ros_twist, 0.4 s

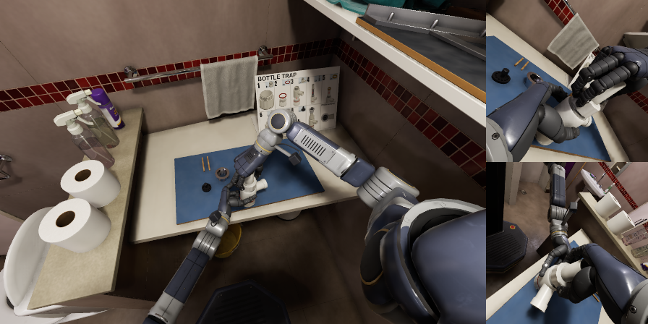R 446 -125 953, 4 -1 -100, -29 96 -2, 43, tips 13 17 124, 25 76 125, 6 76 125, -10 40 59, -21 40 53. L 451 -125 896, 25 -96 -14, -97 -25 0, 51, tips 15 -10 124, 24 -75 126, 7 -76 124, -10 -43 56, -22 -42 51. Base. Head -14 52. Camera 106 -20 1520, 60 -15 -79, -24 -97 0

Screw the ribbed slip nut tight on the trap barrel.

right_twist: {linear: {x: 0.002, y: 0.001, z: -0.001}, angular: {x: 0.00, y: 0.00, z: -1.98}}
right_gripper: {position: 0.028}
right_thumb: {thumb_x: 0.001, thumb_y: 0.002, thumb_z: -0.001}
right_index: {index_x: 0.000, index_y: 0.000, index_z: 0.000}
right_middle: {middle_x: 0.000, middle_y: 0.000, middle_z: 0.000}
right_ring: {ring_x: -0.002, ring_y: 0.003, ring_z: -0.003}
right_little: {little_x: -0.001, little_y: 0.002, little_z: -0.003}
left_twist: {linear: {x: 0.000, y: 0.000, z: 0.000}, angular: {x: 0.00, y: 0.00, z: 0.00}}
left_gripper: {position: 0.036}
left_thumb: {thumb_x: 0.000, thumb_y: 0.000, thumb_z: 0.000}
left_index: {index_x: 0.000, index_y: 0.000, index_z: 0.000}
left_middle: {middle_x: 0.000, middle_y: 0.000, middle_z: 0.000}
left_ring: {ring_x: 0.000, ring_y: 0.000, ring_z: 0.000}
left_little: {little_x: 0.000, little_y: 0.000, little_z: 0.000}
cmd_vel: {linear: {x: 0.000, y: 0.000}, angular: {z: 0.000}}
head: {pan: 0.00, tilt: 0.00}
